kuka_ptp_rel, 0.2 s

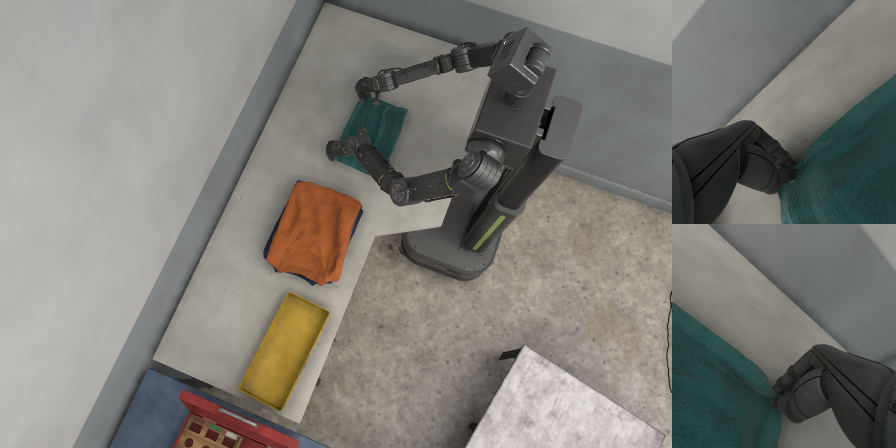R joints 27 22 -49 66 5 -47 54, 565 -178 815, 0 0 -100, 99 -13 0, 0, tips 12 28 104, 18 41 105, 3 40 106, -11 39 103, -24 40 91. L joints 32 12 -54 58 3 -46 54, 576 92 815, 0 0 -100, -100 -3 0, 0, tips 12 -33 104, 18 -43 106, 4 -43 106, -10 -38 103, -23 -39 92. Torso joints 889. Base. Camera 201 893 2825, 13 -25 -96, -93 -37 -3

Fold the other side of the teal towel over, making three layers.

R: PTP_REL {A1 -2.32, A2 2.11, A3 0.47, A4 6.45, A5 -2.70, A6 -2.32, A7 1.66}
L: PTP_REL {A1 -2.36, A2 2.80, A3 0.45, A4 7.70, A5 -2.22, A6 -3.04, A7 1.67}
